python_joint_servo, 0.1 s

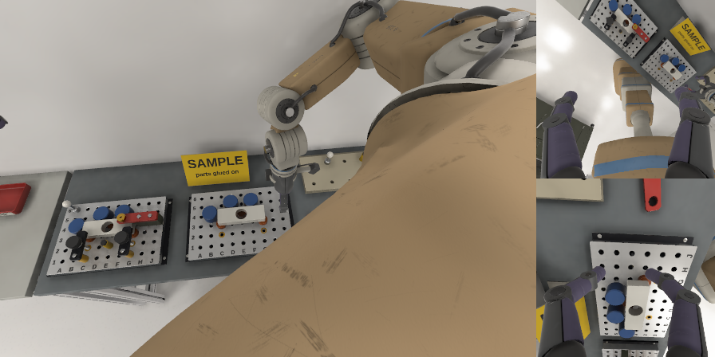R joints 62 50 -105 118 -64 -33 16, 233 -304 99, 1 0 -100, -73 68 -1, 53, tips 0 -35 146, 0 34 146. L joints 147 -9 -135 75 -49 68 -94, 402 76 527, 0 0 -100, 0 -100 0, 126, tips 0 75 146, 0 -74 147. Torso joints 671. Base. Head -49 60. Camera 59 -53 724, 33 -37 -87, -75 -66 0
right.servo_j([1.090, 0.881, -1.834, 2.068, -1.124, -0.573, 0.273])
right.gripper.move(0.053)
right.move_thumb(0.000, -0.035, 0.146)
right.move_index(0.000, 0.034, 0.146)
left.servo_j([2.570, -0.163, -2.362, 1.304, -0.859, 1.186, -1.643])
left.gripper.move(0.126)
left.move_thumb(0.000, 0.075, 0.146)
left.move_index(0.000, -0.074, 0.147)
torso.move(0.671)
base.move(0.000, 0.000, 0.000)
head.move(-0.852, 1.049)

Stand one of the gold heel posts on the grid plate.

right.servo_j([1.040, 1.131, -1.849, 2.138, -0.997, -0.585, 0.041])
right.move_thumb(0.000, -0.036, 0.146)
right.move_index(0.000, 0.034, 0.147)
left.servo_j([2.570, -0.162, -2.364, 1.304, -0.859, 1.185, -1.645])
